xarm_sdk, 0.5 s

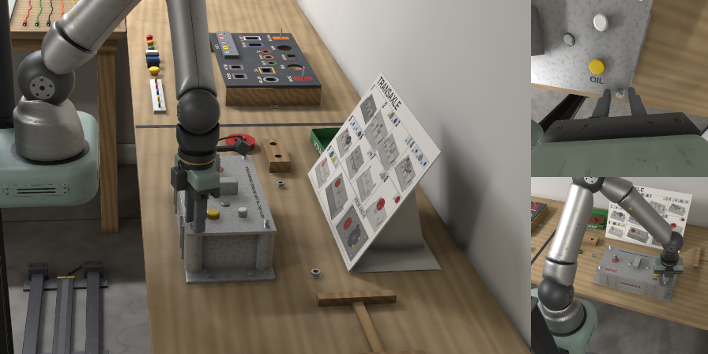R 322 -328 117, -1 0 -100, 29 -96 0, 31. Camera 173 -1766 957, 17 87 -46, 99 -16 6
arm.set_servo_cartesian([321.9, -328.4, 116.8, 180.0, 0.3, 16.8])
arm.set_gripper_position(242)

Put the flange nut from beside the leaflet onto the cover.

arm.set_servo_cartesian([327.8, -329.2, 141.5, 179.9, 0.3, 31.0])
